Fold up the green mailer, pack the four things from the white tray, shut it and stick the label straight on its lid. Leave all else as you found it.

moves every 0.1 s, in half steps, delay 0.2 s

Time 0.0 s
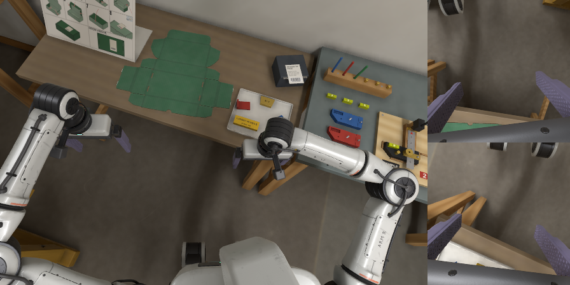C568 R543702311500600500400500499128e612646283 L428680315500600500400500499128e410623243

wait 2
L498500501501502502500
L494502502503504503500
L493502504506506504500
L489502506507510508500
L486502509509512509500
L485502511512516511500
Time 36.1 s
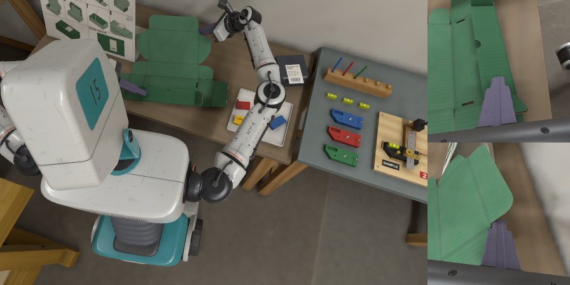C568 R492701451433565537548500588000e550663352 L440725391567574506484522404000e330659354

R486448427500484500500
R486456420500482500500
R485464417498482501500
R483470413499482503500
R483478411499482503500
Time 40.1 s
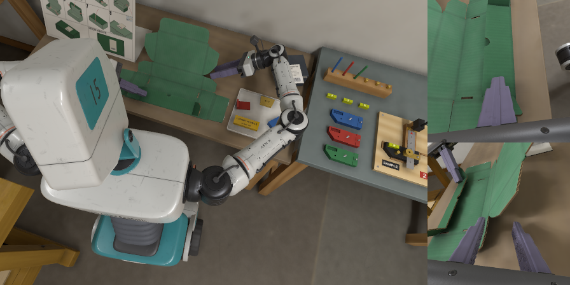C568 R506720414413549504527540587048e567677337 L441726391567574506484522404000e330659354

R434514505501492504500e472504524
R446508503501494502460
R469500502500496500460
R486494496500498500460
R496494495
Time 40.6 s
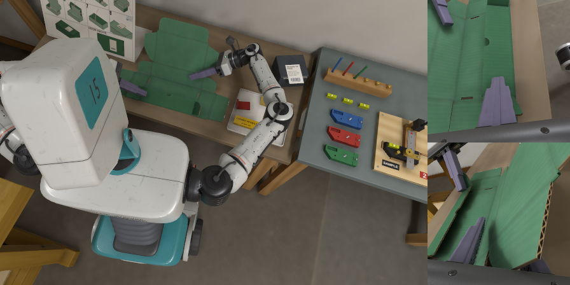C568 R486723415411546496517541590048e558680345 L440726391567574506484522404000e330659354

R497496492
R498498494500500500473
R499500496502500499500
R503506495510498499500
R504508492518498498500
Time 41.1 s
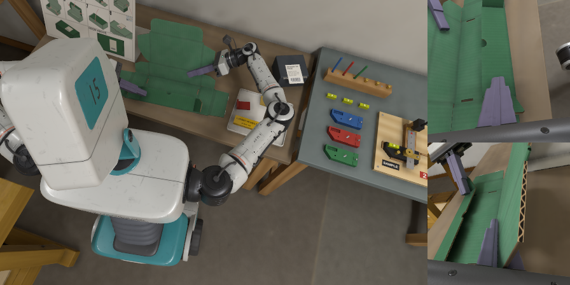C568 R483721414411546495517541590003e559679345 L440726391567574506484522404000e330659354

R503510489527498497500
R502512487530498496500
R502514487532496496500
R503514489532496496500
R503516491528496497500
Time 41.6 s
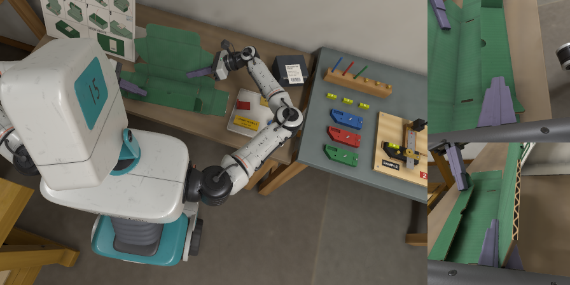C568 R483720412413549505519523595003e566677338 L440725391567574506484523404000e330659354

R504516492523496499500
R505516496515496499500
R506516498
hold
hold
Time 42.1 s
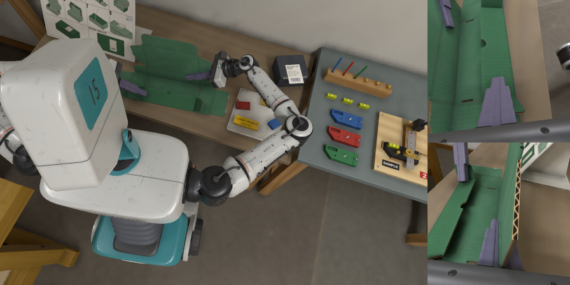C568 R482720409415551516519501598003e571677332 L440725391567574506484523404000e330659354

R503516501 L497494492
R501516502 L494478483
L494468470497502503500
L490466457
L480478446
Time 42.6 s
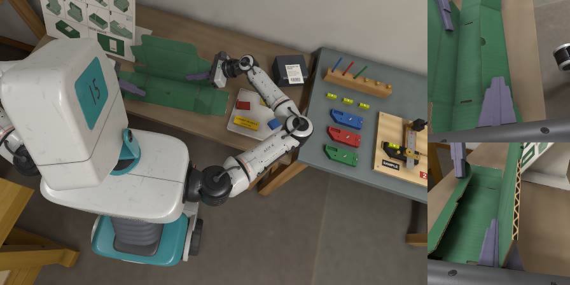C568 R482720409415551516519501598003e571677332 L440722388567574505484521404000e329658353

L468498441498500501510
L454518458485502499507
L447532480473502494500
L449536492470502493500
L456530494475502496500
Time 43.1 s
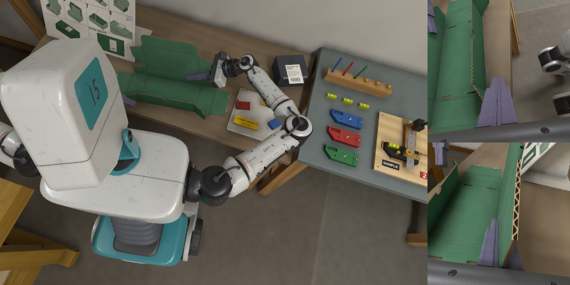C568 R482720409415551515518501598003e571677332 L431721375567574499483514402009e321661341

L476518497485502499500
L494506500494500500500
L501502502
hold
hold
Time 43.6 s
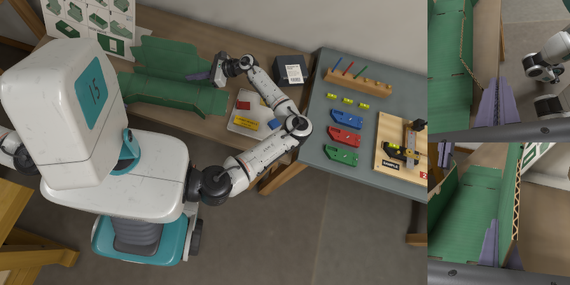C568 R482720409415551515518501598003e571677332 L423726374570570487483500402004e318666337

hold
hold
hold
L502502499
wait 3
L504502524500500500540
L510500547500500500540
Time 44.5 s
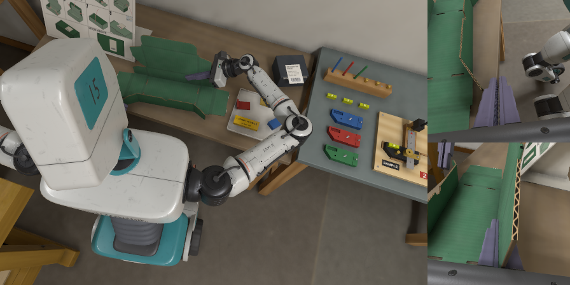C568 R482720409415551515517501598003e571677332 L423726374570571488483500402004e318666337

L517500558500500500540e526484546
L529502556500500500540e532482552
L549500534500500500540e537482553
L565500510500500500524
L564500496
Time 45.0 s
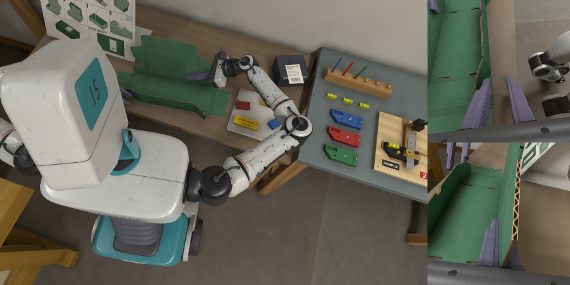C568 R482720410415551516518500598003e571678332 L427726385569571487482500402038e324663347

L552502491
R497516499499502503500 L531500492
hold
hold
L499502503502500499460
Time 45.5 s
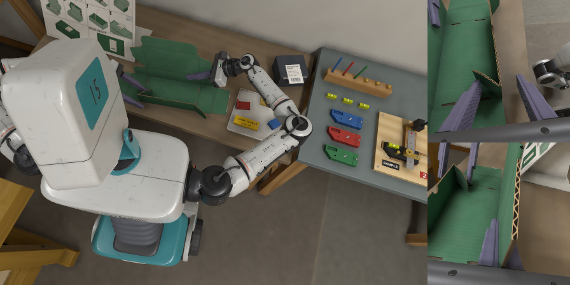C568 R483720410415551515517499599003e571678332 L441726385569571487482499402062e332660357

L501502502500500500460
L500502500500500500460
hold
L500500500500500500460
L500500500498500501471
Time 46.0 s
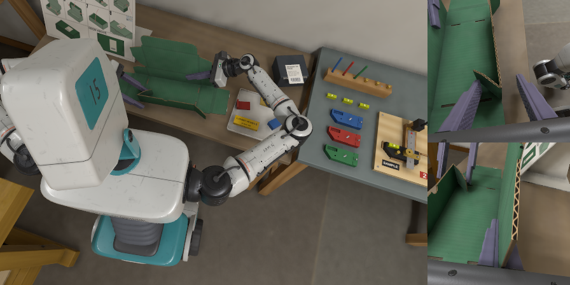C568 R483720410415551515517500599003e571678332 L441726385569571488482500402061e331660356

hold
hold
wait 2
L501502502500500500514
L501502504
L500500506
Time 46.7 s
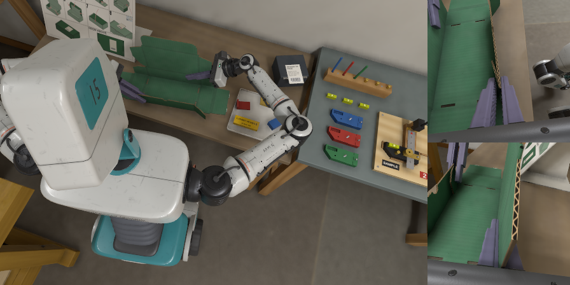C568 R482720410415551515517500598003e571678332 L441726385569571488483500402010e331660356

L496494512
L491484516
L479466513
L464452512
L448444513
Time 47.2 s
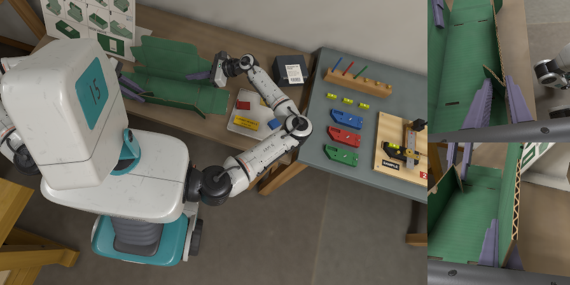C568 R482720410415551516518500598003e571678332 L440724387569571488483500402024e331660356

L439444518500500500484e475490464
L441456532500496500500
L453472547499492503500
L477492569498482507500
L501506586499474509500
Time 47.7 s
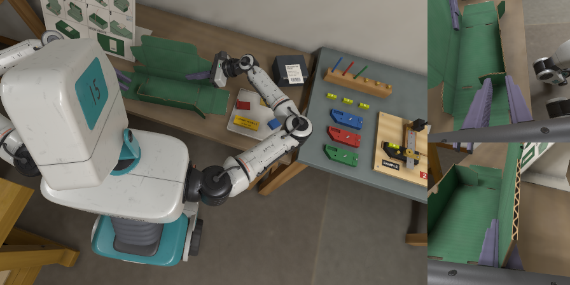C568 R482720410415551516518500598003e571678332 L426710392570571489484501401024e325658348

L514510592501472510500
L515512594501470510500e541474541
L515516588501470510500
L516522579501470508500
L525546555500480506500
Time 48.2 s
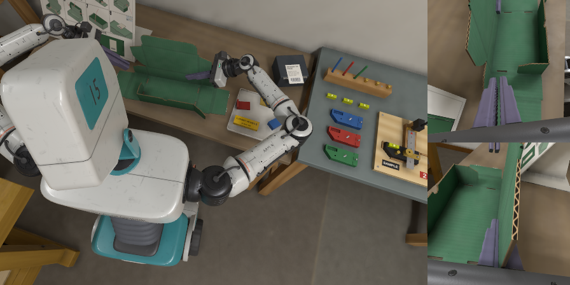C568 R482720410415551516518500598003e571678332 L425710414565576504507499400005e332654356

L530568528501494502540
L522564497503506495540
L515546474503516489540
L513524462503522484540
L516510461503528482538
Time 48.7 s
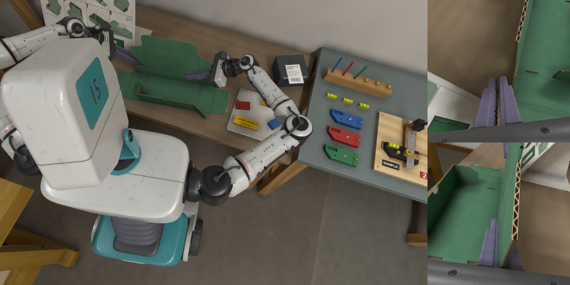C568 R482720410415551516518500598003e571677332 L431723426562578511518500402005e340656364

L537504466501532489500
L558502478499530496500e547506539
L563502485498526501500
L552500493500520500500
L530500496500512500500
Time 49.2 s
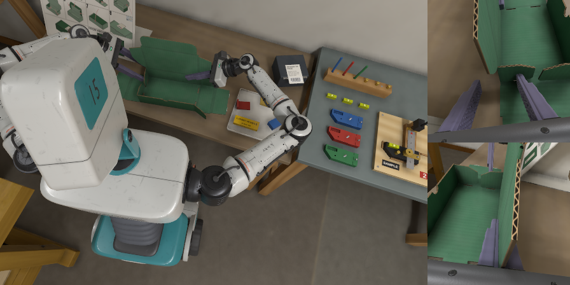C568 R482720410415551515517500599003e571678332 L440726417571570495493500400062e342663367

hold
hold
L499500503500500500460
L501500502500500500460
L501502502500498500460
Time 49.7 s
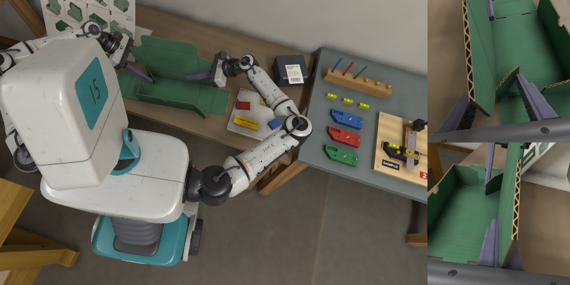C568 R482720410415551515518500598003e571678332 L447726415570571487482500402062e349664371

L501502502
L501502502500500500460
L501500502500500500479
hold
hold
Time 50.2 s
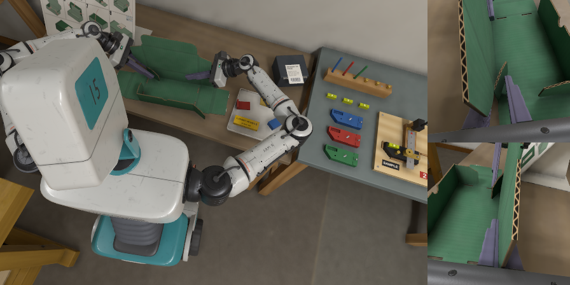C568 R482720410415551516518500598003e571678332 L447726416570571488483500402022e349664371

hold
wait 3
L501502502500500500515
L500502500
L497500497
L491494492
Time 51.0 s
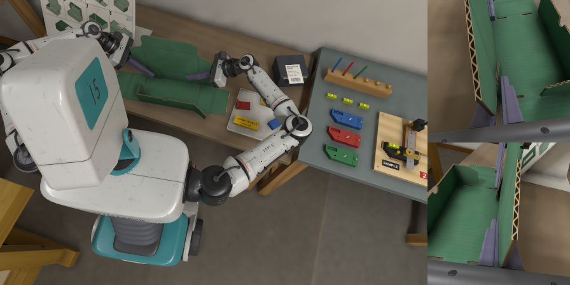C568 R482720410415551515517500598003e571678332 L447726416570571488483500401009e349664371

L487484492
L476468497
L463452504
R502518499 L448442507
L437442508
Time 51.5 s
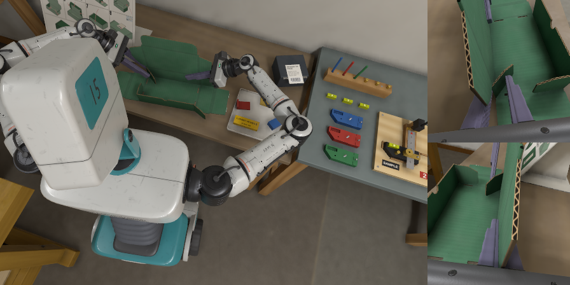C568 R482720410415550515517500599003e571678332 L442720414570571488483500401024e345662369

L435454509e475482477
L444470508
L468486504
hold
L501502502
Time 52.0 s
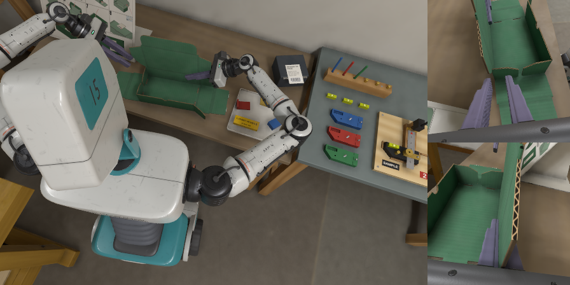C568 R482720410415550515517500598003e571678332 L426708416570571488483500401024e338658362

L501502502
L498502501500502500476
L495504497505510503500
L488508496509520508500
L484510495512526511500
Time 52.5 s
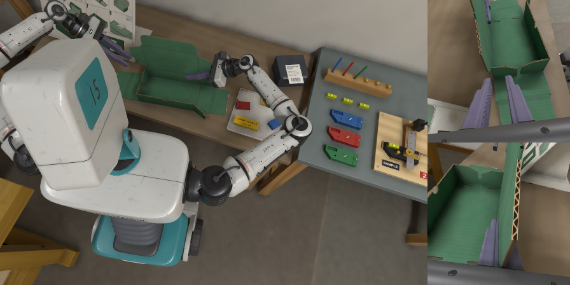C568 R482720410415550515517500598003e571678332 L426708416569571487481501402024e338658362

L481512494514530510500
L480512492514530510500
L481512494515530512500
L481510494515530512500
L480510492514530510500
